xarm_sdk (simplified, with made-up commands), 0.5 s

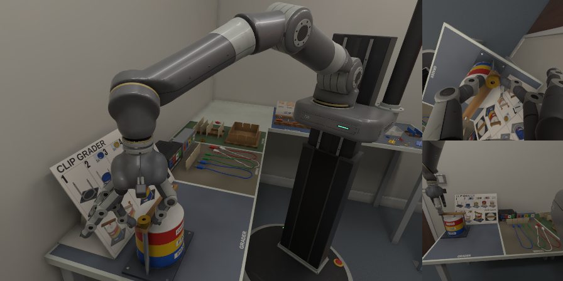R 793 -86 197, 1 1 -100, 86 -52 0, 33, tips 0 -29 176, 30 115 165, 0 27 178, -30 111 167. Base. Camera 1002 323 601, -65 -64 -42, -72 69 5
arm.set_servo_cartesian([792.8, -86.2, 196.7, 179.9, -0.4, 59.0])
arm.set_gripper_position(183)
arm.move_thumb(0.0, -29.0, 176.2)
arm.move_index(30.3, 114.6, 165.3)
arm.move_middle(0.0, 27.1, 178.3)
arm.move_ring(-30.3, 111.5, 166.9)
base.move(0.0, 0.0, 0.0)

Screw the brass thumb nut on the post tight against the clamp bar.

arm.set_servo_cartesian([792.9, -86.4, 196.7, 179.9, -0.4, 58.8])
arm.set_gripper_position(57)
arm.move_thumb(0.0, -24.9, 175.3)
arm.move_index(30.3, 124.3, 156.4)
arm.move_middle(0.0, 22.6, 177.5)
arm.move_ring(-30.3, 123.5, 157.4)
